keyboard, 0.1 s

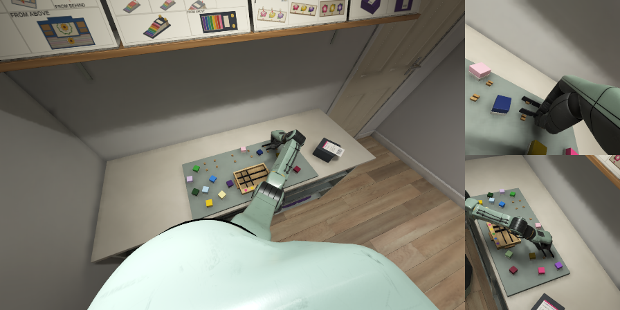R 262 757 656, -1 99 11, -15 -11 98, 0, tips 20 44 149, 23 60 150, 8 53 83, -13 49 74. Base. Camera 826, 0 79 61, 100 0 0

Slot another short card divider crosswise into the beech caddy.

> a2 r3 s4 e2 middle 0 0 -1 ring 0 1 -1
